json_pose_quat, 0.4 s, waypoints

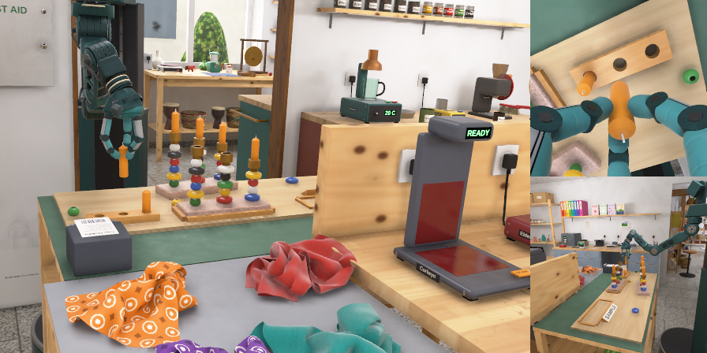R 575 253 194, 0 0 -100, -40 -92 0, 16, tips 0 -14 153, 16 9 152, -14 8 152. Base. Camera 1950 678 525, -97 -5 -26, -7 100 6
{"arm": {"position": [0.575, 0.253, 0.194], "rotation": [0.001, -0.979, 0.204, -0.001], "gripper": 0.016, "thumb": [0.000, -0.014, 0.153], "index": [0.016, 0.009, 0.152], "middle": [-0.014, 0.008, 0.152]}, "base": [0.000, 0.000, 0.000]}

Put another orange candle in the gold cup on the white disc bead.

{"arm": {"position": [0.545, 0.307, 0.265], "rotation": [0.001, -0.987, 0.158, -0.001], "gripper": 0.001, "thumb": [0.000, -0.005, 0.148], "index": [0.005, 0.003, 0.146], "middle": [-0.002, 0.002, 0.146]}}
